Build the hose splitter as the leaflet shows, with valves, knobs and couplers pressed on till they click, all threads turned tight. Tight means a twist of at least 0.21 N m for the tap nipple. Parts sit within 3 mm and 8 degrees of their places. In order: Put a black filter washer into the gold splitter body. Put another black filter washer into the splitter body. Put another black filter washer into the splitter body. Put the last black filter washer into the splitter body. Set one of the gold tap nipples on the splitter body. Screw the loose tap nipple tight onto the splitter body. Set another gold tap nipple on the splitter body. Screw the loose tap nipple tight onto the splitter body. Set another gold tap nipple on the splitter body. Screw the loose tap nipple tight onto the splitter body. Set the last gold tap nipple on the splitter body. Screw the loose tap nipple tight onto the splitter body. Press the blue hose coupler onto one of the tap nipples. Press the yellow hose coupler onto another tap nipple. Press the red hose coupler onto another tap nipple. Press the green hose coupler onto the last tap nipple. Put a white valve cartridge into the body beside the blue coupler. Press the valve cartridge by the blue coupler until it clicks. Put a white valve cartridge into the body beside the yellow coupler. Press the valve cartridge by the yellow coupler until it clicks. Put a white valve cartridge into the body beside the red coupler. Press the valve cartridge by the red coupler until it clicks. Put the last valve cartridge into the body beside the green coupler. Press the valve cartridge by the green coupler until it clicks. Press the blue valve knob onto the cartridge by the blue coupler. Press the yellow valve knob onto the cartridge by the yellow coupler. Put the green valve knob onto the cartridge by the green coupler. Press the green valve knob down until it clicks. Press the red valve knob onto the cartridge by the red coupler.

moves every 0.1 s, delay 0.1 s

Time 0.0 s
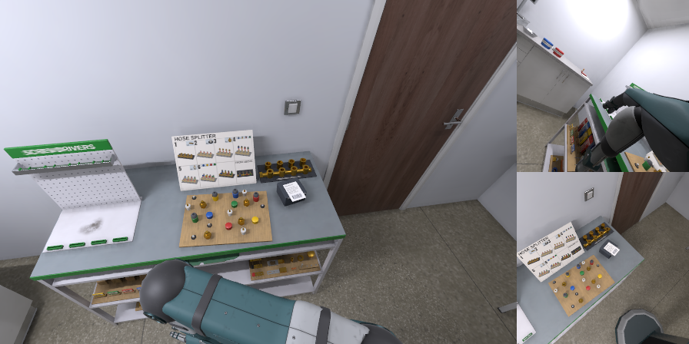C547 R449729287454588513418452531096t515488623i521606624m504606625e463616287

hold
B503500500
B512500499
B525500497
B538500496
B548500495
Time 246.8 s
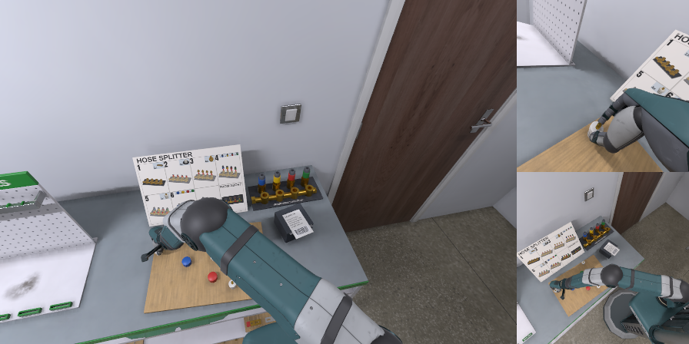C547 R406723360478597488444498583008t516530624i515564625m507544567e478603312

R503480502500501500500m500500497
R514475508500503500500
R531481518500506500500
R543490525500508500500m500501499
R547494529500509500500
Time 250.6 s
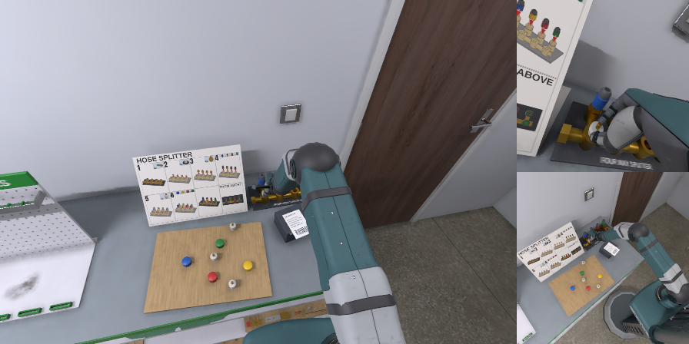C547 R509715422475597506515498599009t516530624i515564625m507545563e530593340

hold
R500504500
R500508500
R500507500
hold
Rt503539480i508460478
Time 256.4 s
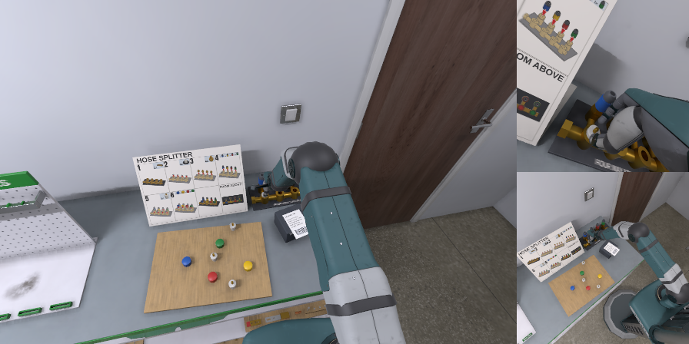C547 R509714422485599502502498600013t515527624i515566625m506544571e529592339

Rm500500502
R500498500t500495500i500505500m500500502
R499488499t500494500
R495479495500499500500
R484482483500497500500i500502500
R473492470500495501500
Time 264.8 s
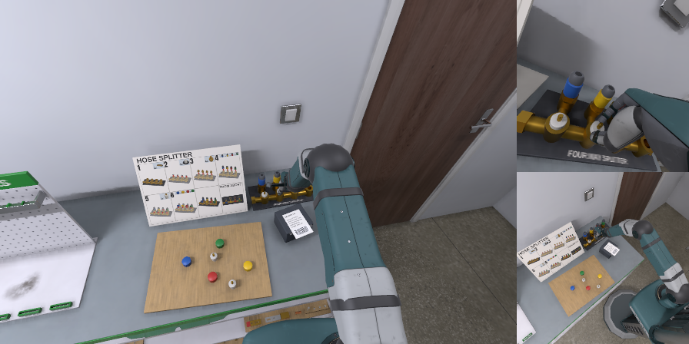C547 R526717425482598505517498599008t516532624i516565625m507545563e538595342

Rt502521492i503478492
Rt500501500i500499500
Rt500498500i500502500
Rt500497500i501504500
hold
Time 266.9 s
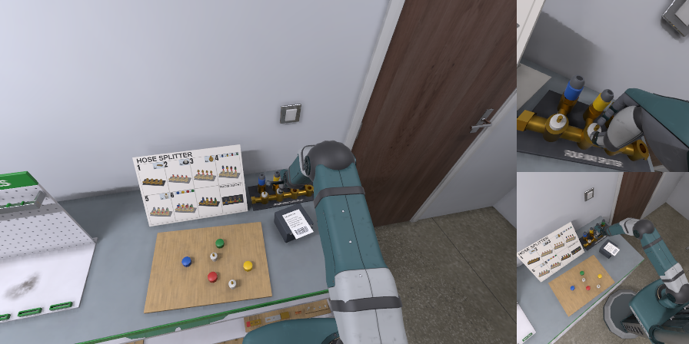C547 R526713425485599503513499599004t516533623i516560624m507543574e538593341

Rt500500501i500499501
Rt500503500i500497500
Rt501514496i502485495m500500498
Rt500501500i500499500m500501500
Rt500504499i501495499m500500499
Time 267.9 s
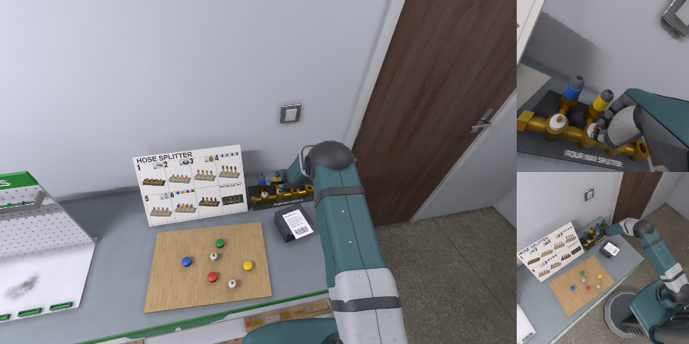C547 R526713425485599503513499599002t515535624i516559626m506544574e538593341

R500515500i500501500
R499519498
R499521498499500500500t501501500
R499521498
Rt501503499i500501500
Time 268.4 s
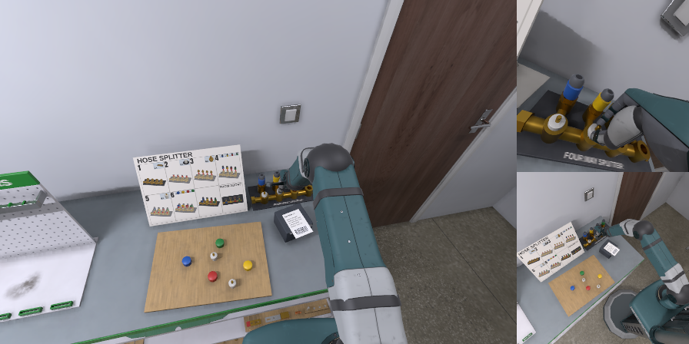C547 R526715427485599506513496599003t515533625i516558625m506544574e537595343

Rt501509497i501494498m500500498
Rt501515495i502488496m500500497
Rt502524492i503480492m500500497
Rt504534484i506469484m500500497
R498516497t503529487i505474487
R499505497t502515494i502490496m500500501
R499499498t501498499i499506501m500499503
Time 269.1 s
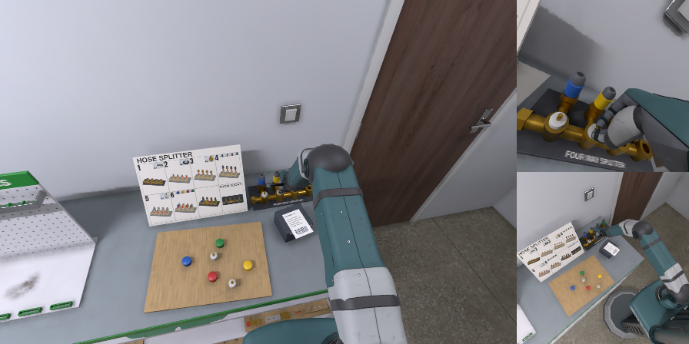C547 R526716426485599505513497599000t515536624i517554623m506544570e538596342

R499493498t500491501i498512502m500499503
R499491498t500490501i498513502m500500502
Rt500492501
R500499500t500497500i500503500
hold
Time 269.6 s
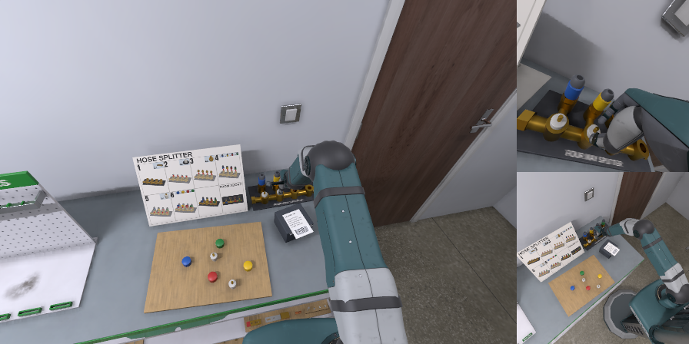C547 R526714425485599504513498599013t515527624i515567625m506543574e538593341

Rt500501500i500499500
hold
hold
R498487499t500495500i500505500
R494476494500499500500t500494500
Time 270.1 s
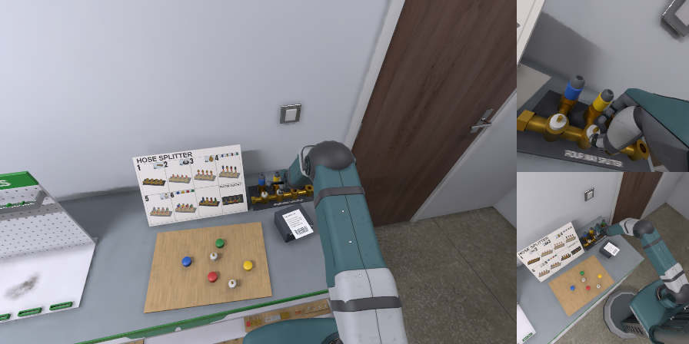C547 R526714425485599504513498599013t515527624i515566625m506544574e538593341

R483479481500496500500
R471492468500494499500
R464499462500492499500
R462502460500491499500
R462502459499491500500
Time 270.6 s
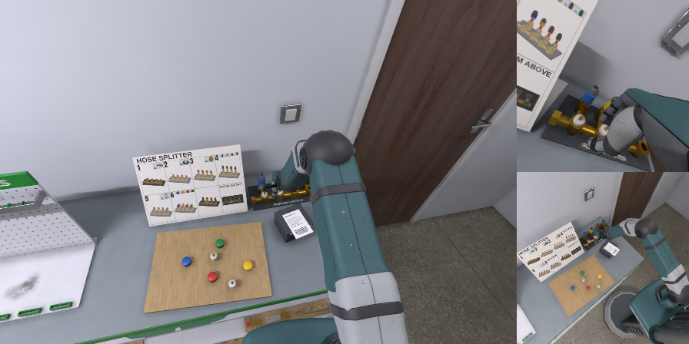C547 R515707414485599503505498600021t515522624i515571625m506544574e533582336

R462503459499491500500
R461502460500491500500
R461503460500490500500
R461502460500489500500
R461502459499489499500
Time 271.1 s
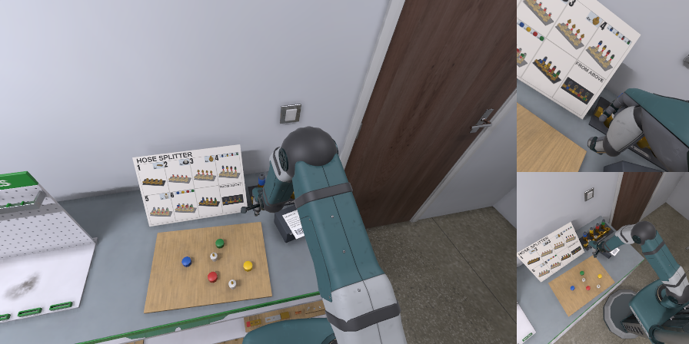C547 R495708391486599501486497599021t515522624i515571625m506544574e519576329

R461503459499489500500
R461503459499489500500
R461502459500488500500
R461502459500488500500
R461502459500488500500
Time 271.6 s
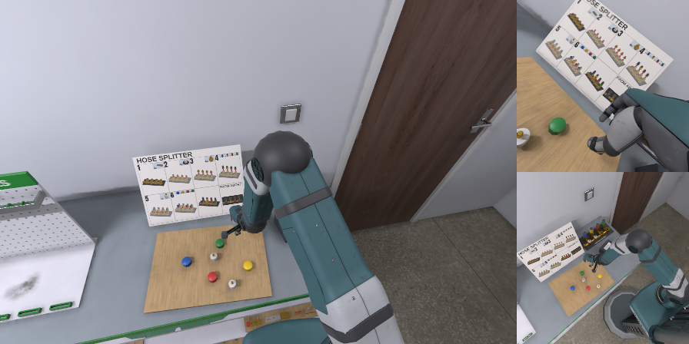C547 R477709372487599498468498595021t515522624i515571625m506544574e510574323

R462502460500488500500
R468502466500489500500
R476502474500492500500
R486501485499496500500
hold
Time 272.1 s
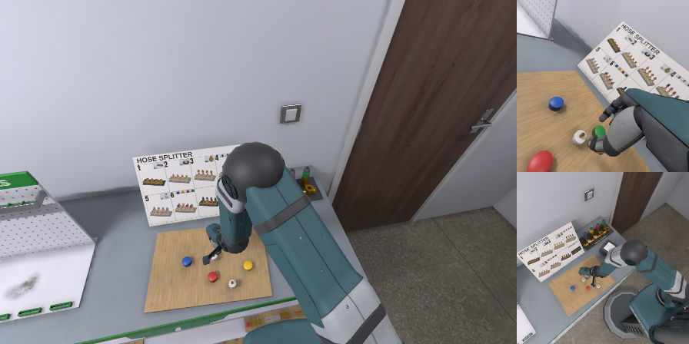C547 R461710355488599496450498587021t515522624i515571625m506544574e499574316

hold
hold
hold
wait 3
R500508500
R501517500
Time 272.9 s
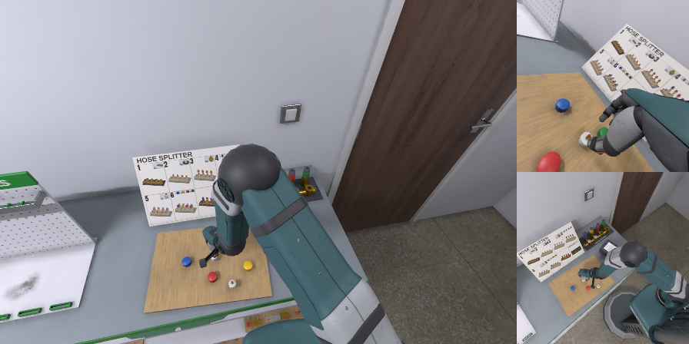C547 R460710353488599495450498586021t515522624i515571625m506544574e498574315

R501524500
R502525499
R501522499
R501516500
R500508500
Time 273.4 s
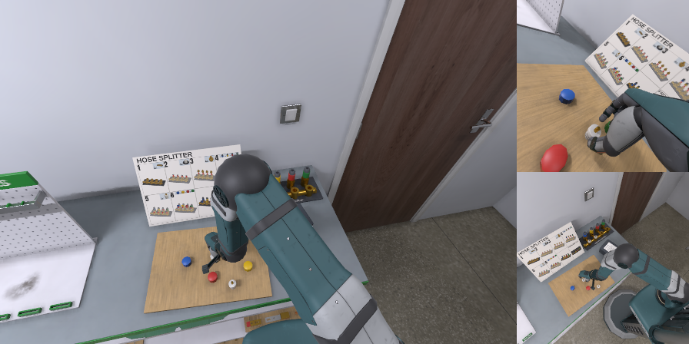C547 R460722353489599495450499586021t515522624i515571625m506544574e494584320

hold
hold
R501500500
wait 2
Rt500505500i500495500
hold
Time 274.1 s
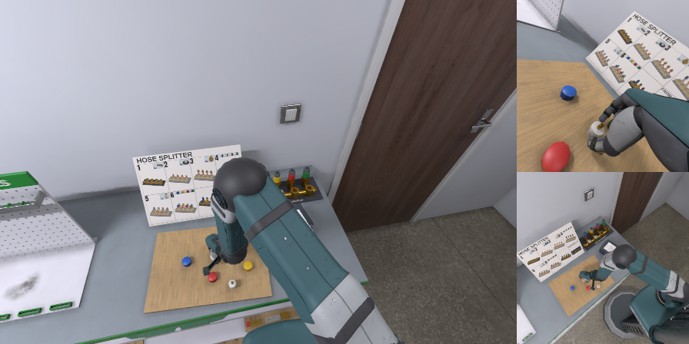C547 R460723353488599495450498586021t515522624i515571625m506544574e494585320

Rt500505500i500495500
Rt500504500i500495500
Rt500504500i500495500
Rt500499500i500499500
Rt501515496i502484495m500500499
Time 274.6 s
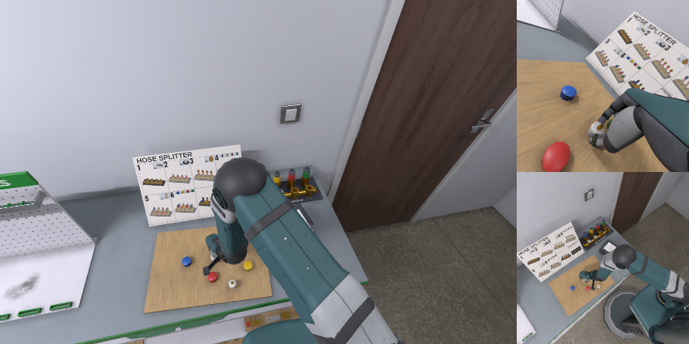C547 R460723353488599495450498586012t515527625i515566626m506543574e494585320

Rt503531488i505470487m500500497
Rt505541480i507461479
Rm500500497
Rt505534485i506466483m500500497
Rt504527490i504472488m500500497
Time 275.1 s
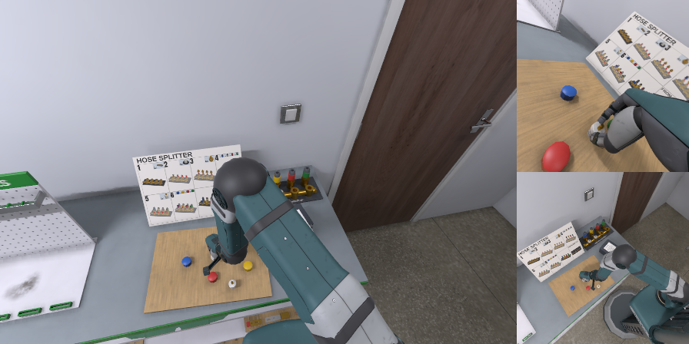C547 R460723353488599495450498586009t514530624i516564625m506544570e494585320

Rt503520493i503479492m500500497
Rt503518494i503481493m500500497
Rm500500497
R500493500
R500480500t502519494m500500497
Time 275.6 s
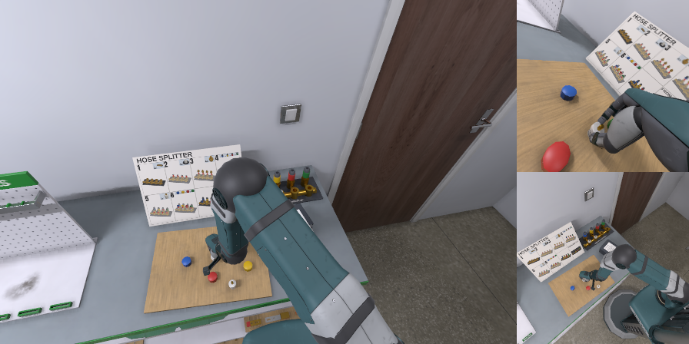C547 R460722353488599495450499586010t515529624i515564625m507544565e494584320

R504468504500501500500
R512462511500504500500
R522467520500507500500m500501499
R532480529500509500500
R538490535500511500500
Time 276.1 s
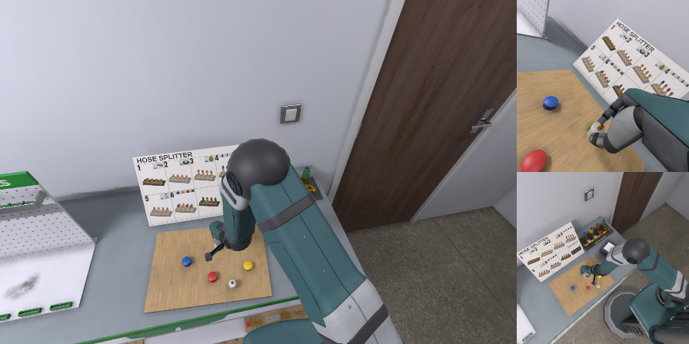C547 R466707359488599496456498590010t515529624i515564625m507544563e501572317

R540494537500512500500
R541494537500512500500t502524492i504477491
R541495537500511500500t503528490i505473489
R541495537500511500500t504532487i506469486
R542495537500511500500t504535484i507466483
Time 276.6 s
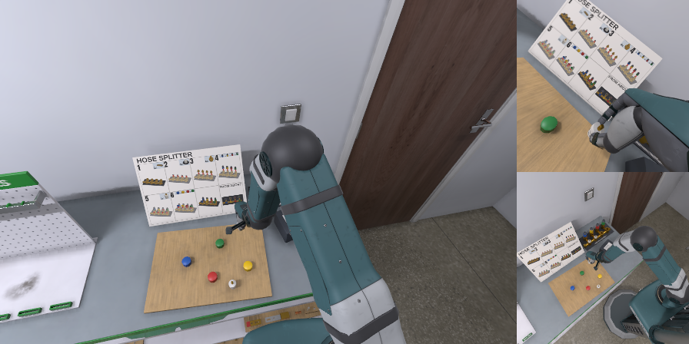C547 R486704377487599498475498597010t515529624i515564625m507545563e514570323

R542494537500510500500t505539481i508463480
R542494537500510499500t504535484i507466483
R542494537500510500500t505538482i508463480
R542495537501510500500t505537483i508463481
R542495536501509500500t505538482i508462480
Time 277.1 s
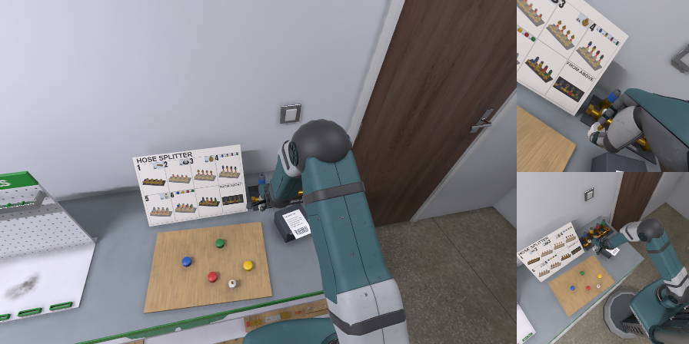C547 R506701396487599500494499600009t515530624i515563625m507545563e527571328

R541495536500508499500t504534484i507466483
R541494536500508500500t505538482i508463480
R542494536501508500500t504534484i507466483
R542495536501508500500t505538482i508462480
R541495536500507500500t504534485i507466483
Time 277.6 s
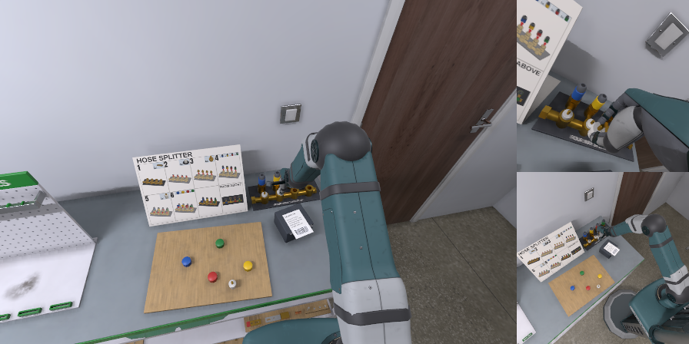C547 R529699417488599503511498599009t515530624i515564625m507545563e539577333

R537503533500506500500t505538482i508462480
R531515527501505500500t505540480i508461478
R522525518501504500500
R512527509
R504521503t505539480
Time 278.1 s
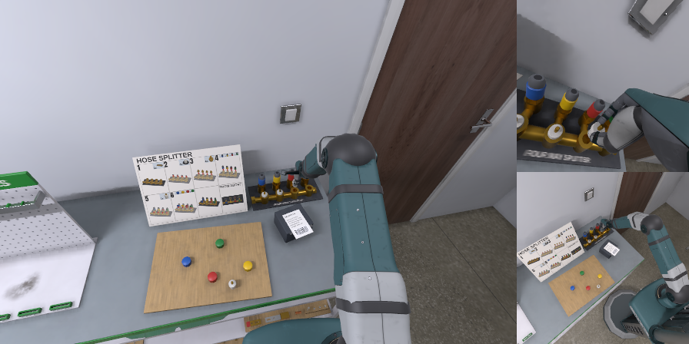C547 R542705428488599504519499598009t515530624i516564625m507545563e545586338

R501511500t505537482i507463480
Rt504530488i506469486m500501499
Rt503523492i504476491m500501498
Rt502518494i504481493m500501499
hold
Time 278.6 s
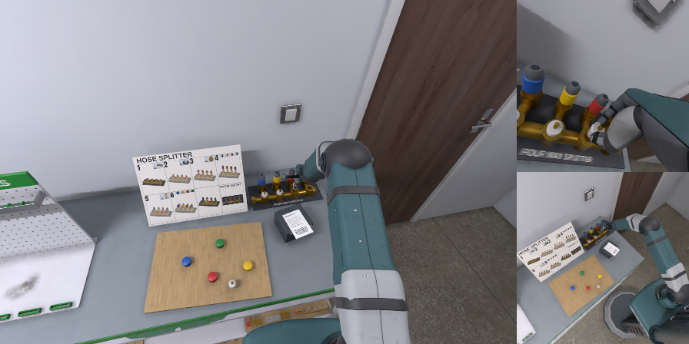C547 R543709429488599504519498598010t515530624i517564625m507546561e546591340

Ri501480493m500500501
hold
hold
R500506500
R501513500
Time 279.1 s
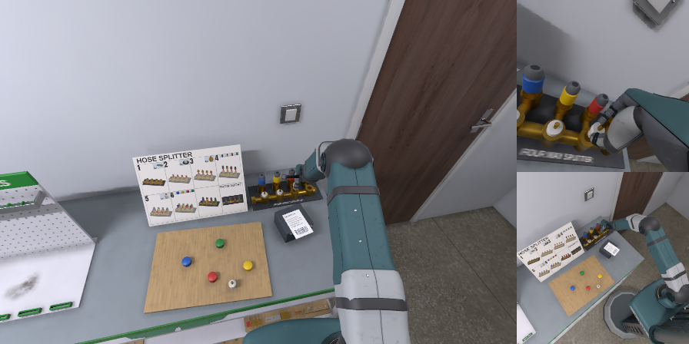C547 R543710429488599504519498598011t515529624i515564625m507546562e546592341

R501515500
R500511500
R500506499
R500503500
hold
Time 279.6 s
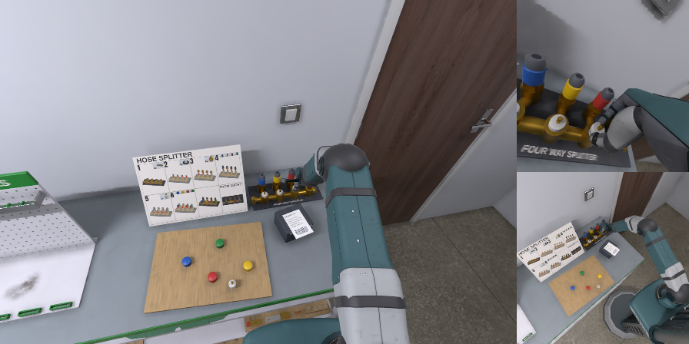C547 R543715429488599504519498598011t515529624i515564625m507546562e546596342

hold
R500504500
R500508500
hold
R500503499t501521493i504478492
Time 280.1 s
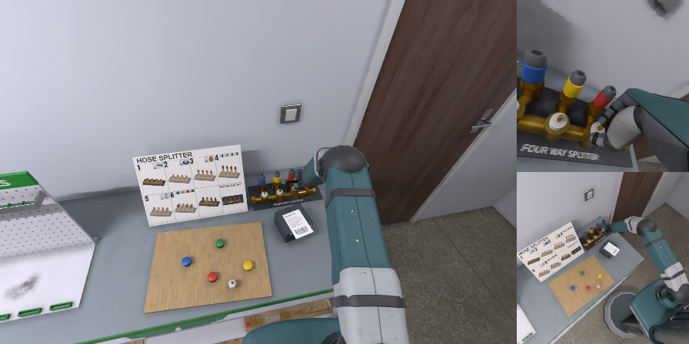C547 R543717429488599504519498598011t516529624i515564625m507546562e546597342

Rt502525491i505474489
Rt502529489i505470487
Rt502524492i504476491
Rt500508498i501492498
Rt500499500i499501500
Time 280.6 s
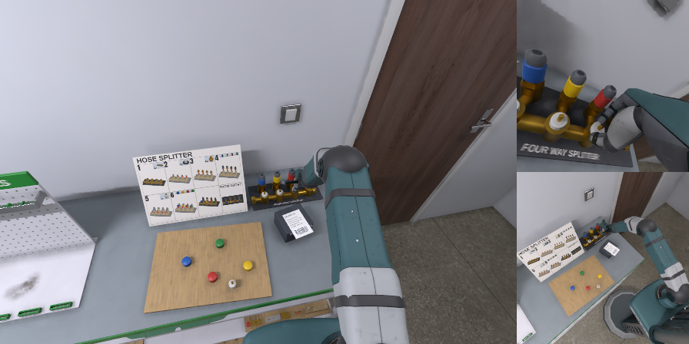C547 R543717429488599505519498598010t515530624i516564625m507546562e546597342

Rt500497500i500503500
Rt500497500
hold
hold
hold
R500498500
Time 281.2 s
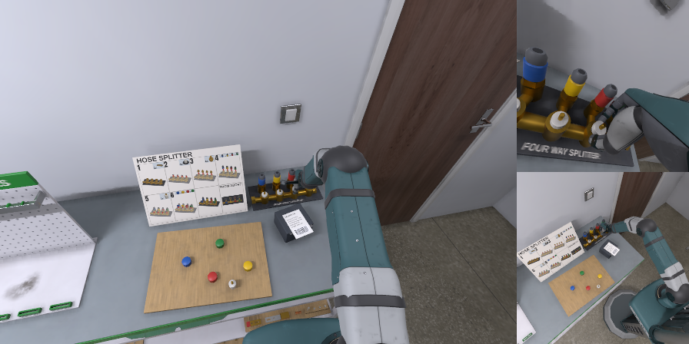C547 R543717429488599504519498598016t515526624i516567625m507546562e546597342

R500492500
R500487500
R500490499i500501500m500499502
R500496499m500498507
Rm500498507
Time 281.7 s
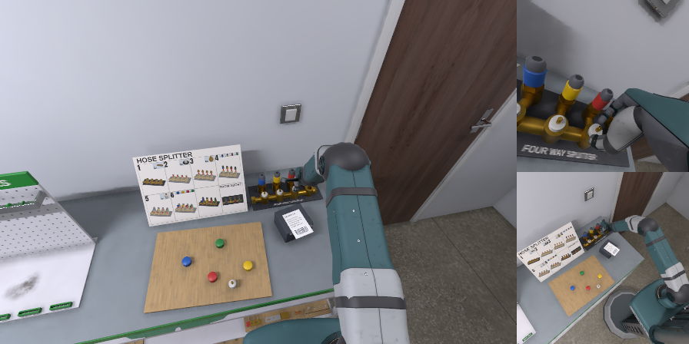C547 R543714428488599504519498598015t515526624i515568625m507545563e546594342

Rm500499507
R500500500t500505501i500495500m500500507
Rt500509501
Rt500504500i500495500
Rt500505500i500495500
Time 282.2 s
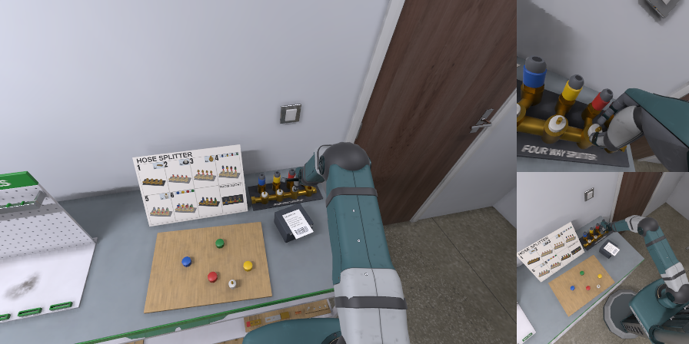C547 R543713428488599504519498598007t515531625i516564626m507543574e546594341

Rt500504499i500496499
Rt501518494i502484494m500500498
Rt501506498i501493498m499500499
Rt502515494i503484494m500500497
Rt503525488i505475488m500500497
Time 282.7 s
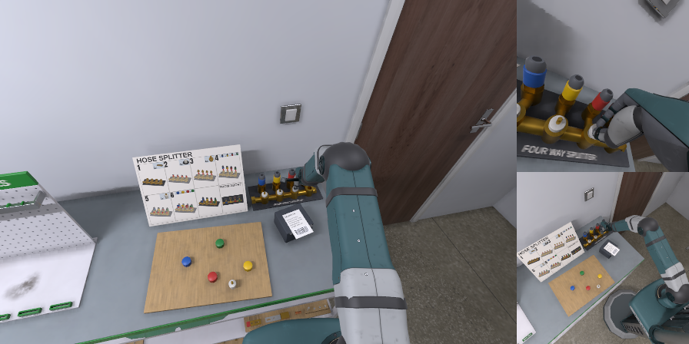C547 R543713428488599504519498598000t515539623i516556624m506544573e546594341

Rt504526487i505474487m500500497
R500501500t504523489i504479489m500500497
R502506500t502515494i503486494m500500497
R502513500t501509497i501491497m500500497
R502518499t501506498i501495498m500500497
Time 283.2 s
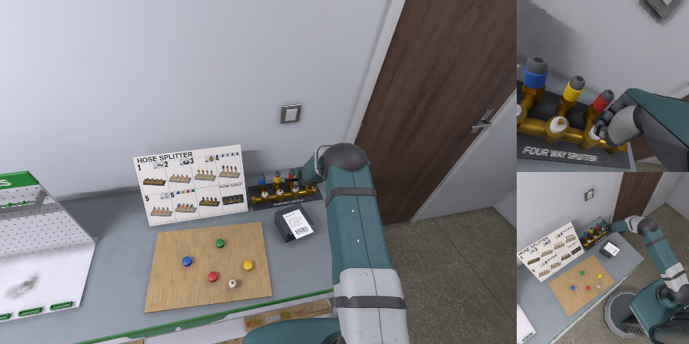C547 R542714429488599505519497598000t516543622i517551623m506544568e546595342

R503522499t500503499i501497499m500500497
R504520498t499501500i500498500m500500497
Rt499499501i500501501
Rt498498501i499502501m500501500
Rt498497502i499503501m500500502
Ri499504501m500500503
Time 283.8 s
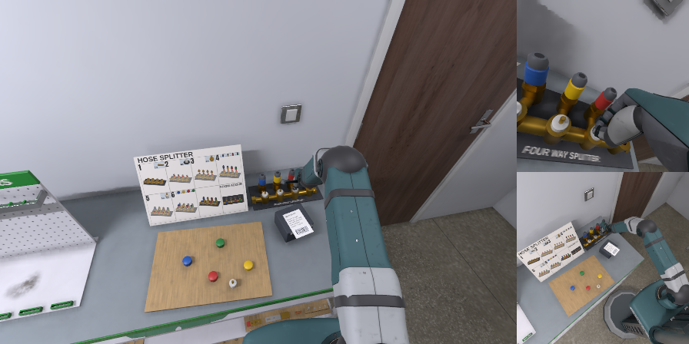C547 R542716430488599506519497598000t517542622i517551623m506544565e546597343

Rt498496502m500499504
R504515498m500500502
R503509499t498493502i498506502m500500502
R503503499t498488502i498511502m500500502
R503497499t498485502i498513502m500501504
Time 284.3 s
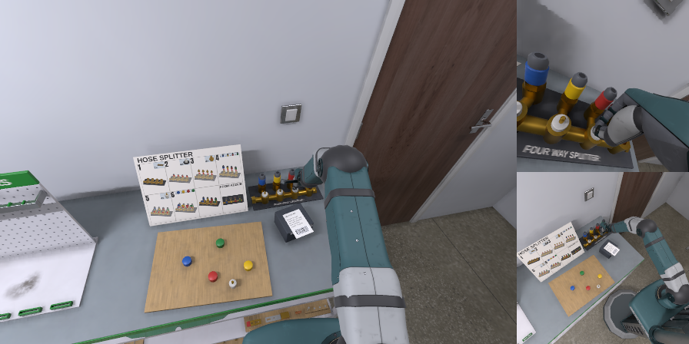C547 R542716429488599505518497598000t517542622i517553624m507544569e546597343

R503493498t497486502i498513501
R501493499t498491501m500500502
R500496499t499497500i499502500m500500502
R499499500m500499501
Rm500499501
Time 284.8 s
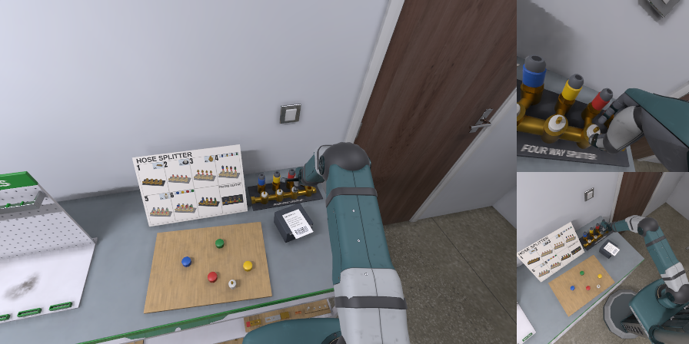C547 R543714428488599504519498598014t515527624i515567625m507544574e546594341

hold
R501500500
R501498500t500495500i500505500
R500487500
R498475497
R490473484500498500500
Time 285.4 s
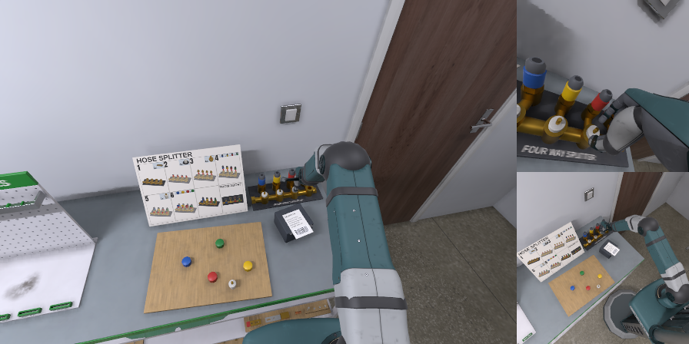C547 R542712428488599504519498598018t515524624i515570625m507543574e546593341

R481480469500497500500
R474491459499495500500
R471499455499494500500
R469504453499494500500
R469505453500494500500
